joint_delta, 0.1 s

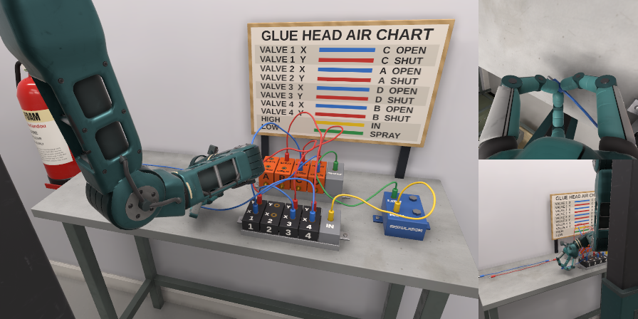R joints 22 0 84 66 -96 80, 386 55 32, 10 44 -89, -19 -87 -45, 8, tips 0 -9 132, 11 7 136, -13 7 136. Torso joints 826. Base. Camera -189 -326 534, 80 35 -48, 37 -93 -5

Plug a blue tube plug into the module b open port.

R479479673455461634492t500501500i491494494m509495494 B500500500
